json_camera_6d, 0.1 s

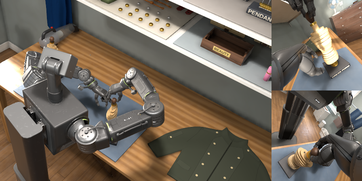R -116 53 1762, -11 71 70, -99 -4 -12, 26, tips 14 21 104, 20 60 105, 5 60 105, -8 34 55, -18 33 49. L -196 84 1905, 6 90 43, -94 -10 33, 23, tips 12 -15 104, 13 -64 105, 5 -37 62, -9 -34 55, -18 -34 49. Base. Camera 1596, 11 -71 -70
{"right": {"position": [-0.116, 0.053, 1.762], "rotation": [0.060, 0.704, -0.707, -0.992, -0.037, -0.121], "gripper": 0.026, "thumb": [0.014, 0.021, 0.104], "index": [0.020, 0.060, 0.105], "middle": [0.005, 0.060, 0.105], "ring": [-0.008, 0.034, 0.055], "little": [-0.018, 0.033, 0.049]}, "left": {"position": [-0.196, 0.084, 1.905], "rotation": [-0.336, 0.427, -0.840, -0.940, -0.097, 0.327], "gripper": 0.023, "thumb": [0.012, -0.015, 0.104], "index": [0.013, -0.064, 0.105], "middle": [0.005, -0.037, 0.062], "ring": [-0.009, -0.034, 0.055], "little": [-0.018, -0.034, 0.049]}, "base": [0.000, 0.000, 0.000]}

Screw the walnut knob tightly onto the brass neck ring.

{"right": {"position": [-0.115, 0.053, 1.762], "rotation": [-0.243, 0.662, -0.709, -0.964, -0.247, 0.100], "gripper": 0.010, "thumb": [0.013, 0.031, 0.102], "index": [0.020, 0.057, 0.105], "middle": [0.005, 0.058, 0.105], "ring": [-0.008, 0.034, 0.053], "little": [-0.017, 0.033, 0.048]}, "left": {"position": [-0.196, 0.084, 1.905], "rotation": [-0.336, 0.427, -0.839, -0.940, -0.097, 0.326], "gripper": 0.023, "thumb": [0.012, -0.015, 0.104], "index": [0.013, -0.064, 0.105], "middle": [0.005, -0.037, 0.062], "ring": [-0.009, -0.034, 0.055], "little": [-0.018, -0.034, 0.048]}, "base": [0.000, 0.000, 0.000]}
